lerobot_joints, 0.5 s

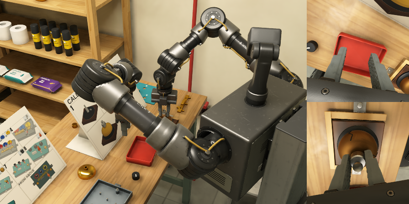R joints 118 2 -128 101 -50 21 -119, 504 -62 927, 0 0 -100, -81 -58 0, 23. L joints 124 22 -124 113 -60 22 -149, 487 179 990, 0 0 -100, 55 -83 0, 38. Torso joints 693. Base. Camera -363 864 1929, 57 -57 -59, -71 -71 -1
{"right_j1.pos": 117.6, "right_j2.pos": 2.3, "right_j3.pos": -127.6, "right_j4.pos": 100.7, "right_j5.pos": -49.9, "right_j6.pos": 20.9, "right_j7.pos": -119.0, "right_grip.pos": 21, "left_j1.pos": 124.2, "left_j2.pos": 21.9, "left_j3.pos": -123.5, "left_j4.pos": 113.1, "left_j5.pos": -59.8, "left_j6.pos": 21.6, "left_j7.pos": -148.8, "left_grip.pos": 34, "t1.pos": 692.7, "forward.pos": 0.0, "left.pos": 0.0, "turn_left.pos": 0.0}

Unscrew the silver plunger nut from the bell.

{"right_j1.pos": 119.8, "right_j2.pos": 0.6, "right_j3.pos": -131.5, "right_j4.pos": 101.3, "right_j5.pos": -45.0, "right_j6.pos": 21.9, "right_j7.pos": -152.0, "right_grip.pos": 35, "left_j1.pos": 124.2, "left_j2.pos": 21.9, "left_j3.pos": -123.5, "left_j4.pos": 113.1, "left_j5.pos": -59.8, "left_j6.pos": 21.6, "left_j7.pos": -148.8, "left_grip.pos": 34, "t1.pos": 692.7, "forward.pos": 0.0, "left.pos": 0.0, "turn_left.pos": 0.0}
